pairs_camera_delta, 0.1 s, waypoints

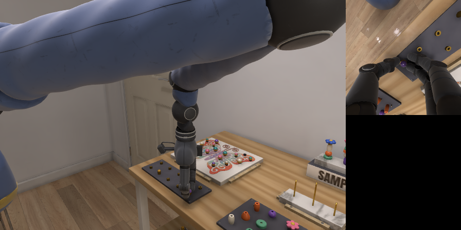R 44 236 804, 3 95 32, 15 -32 93, 16, tips 0 -20 177, 15 19 178, -15 18 179. Camera 512, -4 -95 -32

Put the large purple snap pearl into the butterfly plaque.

position x=+0 y=+0 z=+0 rotation rx=-0.1 ry=+0.1 rz=-0.1 grip=-9 thumb thumb_x=+0 thumb_y=+6 thumb_z=+0 index index_x=+0 index_y=-5 index_z=+0 middle middle_x=+0 middle_y=-1 middle_z=-1
